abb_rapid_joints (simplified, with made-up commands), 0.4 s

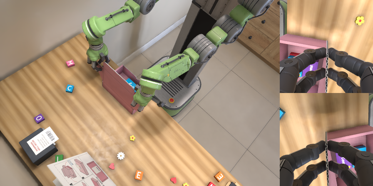R joints -4 47 28 31 54 -134 -116, 678 -135 184, -1 6 -100, -99 16 2, 0, tips 19 -6 146, 18 7 146, -18 8 146, -18 -5 146. L joints -4 43 32 32 55 -136 -114, 669 141 184, -1 -7 -100, 98 17 -3, 0, tips 18 7 145, 18 -5 146, -18 -5 146, -18 7 146. Torso joints 752. Base. Camera 1057 356 1140, -39 -24 -89, -70 70 13
T_ROB_R: MoveAbsJ [-4.4,46.7,27.6,31.2,53.5,-134.0,-115.9], v10, fine, tool0;
T_ROB_R: g_MoveTo 0.0;
T_ROB_R: Set_thumb [18.5,-5.5,145.7];
T_ROB_R: Set_index [18.4,7.0,145.8];
T_ROB_R: Set_middle [-18.4,7.6,146.0];
T_ROB_R: Set_ring [-18.4,-4.9,146.2];
T_ROB_L: MoveAbsJ [-3.9,43.0,31.7,32.0,55.2,-136.2,-113.7], v10, fine, tool0;
T_ROB_L: g_MoveTo 0.0;
T_ROB_L: Set_thumb [18.4,7.1,145.4];
T_ROB_L: Set_index [18.4,-5.4,145.7];
T_ROB_L: Set_middle [-18.4,-5.4,145.7];
T_ROB_L: Set_ring [-18.4,7.1,145.7];
Set_torso [751.6];
Set_base [0.0,0.0,0.0];

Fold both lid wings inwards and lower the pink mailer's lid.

T_ROB_R: MoveAbsJ [-4.2,40.5,33.9,32.3,56.1,-135.6,-97.7], v80, fine, tool0;
T_ROB_R: Set_thumb [18.5,16.5,132.5];
T_ROB_R: Set_index [18.4,-25.2,124.4];
T_ROB_R: Set_middle [-18.4,-25.7,125.9];
T_ROB_R: Set_ring [-18.4,27.5,123.8];
T_ROB_L: MoveAbsJ [-3.8,36.8,38.6,32.0,56.8,-136.6,-95.7], v80, fine, tool0;
T_ROB_L: Set_thumb [18.4,-14.7,132.5];
T_ROB_L: Set_index [18.4,26.7,124.7];
T_ROB_L: Set_middle [-18.4,25.4,125.0];
T_ROB_L: Set_ring [-18.4,-24.5,125.0];
Set_torso [754.9];
Set_base [-0.1,0.0,0.0];
